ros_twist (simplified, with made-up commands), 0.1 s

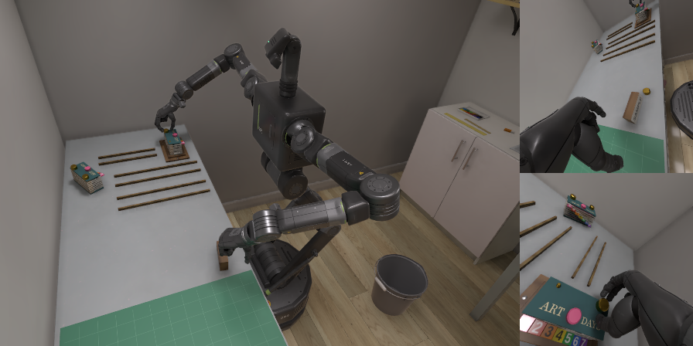R 373 -526 923, -1 0 -100, 99 -14 -1, 30, tips 14 24 124, 24 69 125, 6 69 125, -10 40 66, -21 39 60. L 327 377 967, 0 0 -100, -64 77 0, 52, tips 15 -1 124, 15 -93 125, 6 -44 74, -9 -40 66, -21 -39 60. Base. Camera 567 1018 1811, -34 -72 -61, -92 39 6

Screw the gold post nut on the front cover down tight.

right_twist: {linear: {x: 0.000, y: 0.000, z: 0.000}, angular: {x: 0.00, y: 0.05, z: 0.95}}
right_gripper: {position: 0.029}
right_thumb: {thumb_x: 0.000, thumb_y: 0.000, thumb_z: 0.000}
right_index: {index_x: 0.000, index_y: 0.000, index_z: 0.000}
right_middle: {middle_x: 0.000, middle_y: 0.000, middle_z: 0.000}
right_ring: {ring_x: 0.000, ring_y: 0.000, ring_z: 0.000}
right_little: {little_x: 0.000, little_y: 0.000, little_z: 0.000}
left_twist: {linear: {x: 0.000, y: 0.000, z: 0.000}, angular: {x: 0.00, y: 0.00, z: 0.00}}
left_gripper: {position: 0.052}
left_thumb: {thumb_x: 0.000, thumb_y: 0.000, thumb_z: 0.000}
left_index: {index_x: 0.000, index_y: 0.000, index_z: 0.000}
left_middle: {middle_x: 0.000, middle_y: 0.000, middle_z: 0.000}
left_ring: {ring_x: 0.000, ring_y: 0.000, ring_z: 0.000}
left_little: {little_x: 0.000, little_y: 0.000, little_z: 0.000}
cmd_vel: {linear: {x: 0.000, y: 0.000}, angular: {z: 0.00}}
